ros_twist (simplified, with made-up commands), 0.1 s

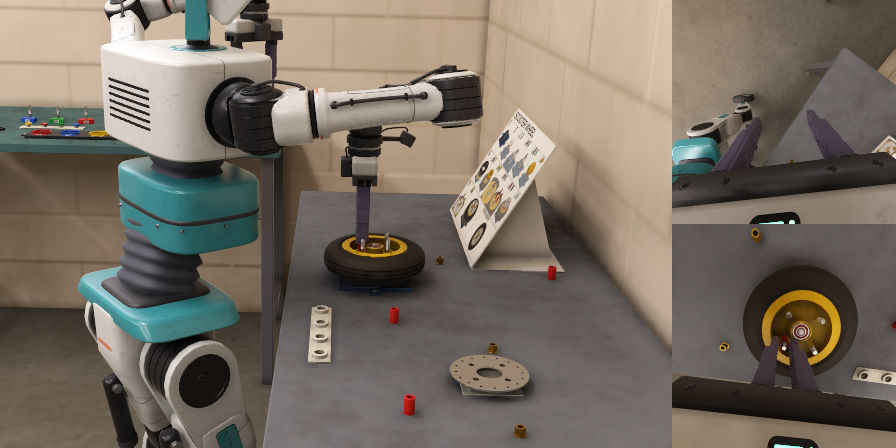R 362 -115 933, 0 0 -100, -59 -81 0, 18. L 390 337 1151, 0 0 -100, 100 6 0, 76. Base. Camera -688 -1435 1486, 57 76 -30, 81 -59 2

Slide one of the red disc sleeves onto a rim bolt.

right_twist: {linear: {x: 0.000, y: 0.000, z: 0.000}, angular: {x: 0.00, y: 0.00, z: 0.00}}
right_gripper: {position: 0.025}
left_twist: {linear: {x: 0.000, y: 0.000, z: 0.000}, angular: {x: 0.00, y: 0.00, z: 0.00}}
left_gripper: {position: 0.076}
cmd_vel: {linear: {x: 0.000, y: 0.000}, angular: {z: 0.00}}
